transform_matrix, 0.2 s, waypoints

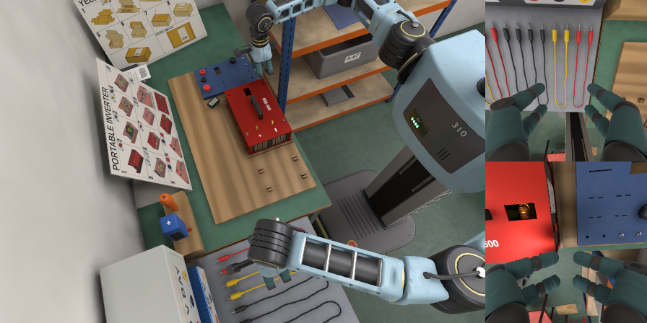R 366 -509 96, 0 1 -100, -6 -100 -1, 16, tips 19 -16 109, 19 16 109, -19 16 109, -19 -16 109. L 601 116 182, 0 0 -100, 2 -100 0, 60, tips 19 38 131, 19 -38 131, -19 -38 131, -19 37 131. Base. Camera 645 188 896, -10 -43 -90, -93 35 -6
right matrix: 0.998 -0.059 -0.005 0.366 -0.059 -0.998 0.011 -0.509 -0.006 -0.010 -1.000 0.096; gripper: 0.016; thumb: 0.019 -0.016 0.109; index: 0.019 0.016 0.109; middle: -0.019 0.016 0.109; ring: -0.019 -0.016 0.109
left matrix: 1.000 0.018 0.001 0.601 0.018 -1.000 0.003 0.116 0.001 -0.003 -1.000 0.182; gripper: 0.060; thumb: 0.019 0.038 0.131; index: 0.019 -0.038 0.131; middle: -0.019 -0.038 0.131; ring: -0.019 0.037 0.131
base: 0.000 0.000 0.000

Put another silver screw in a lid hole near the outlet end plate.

right matrix: 0.926 -0.377 -0.002 0.367 -0.377 -0.926 0.001 -0.585 -0.002 0.000 -1.000 0.090; middle: -0.019 0.015 0.109; ring: -0.019 -0.015 0.110
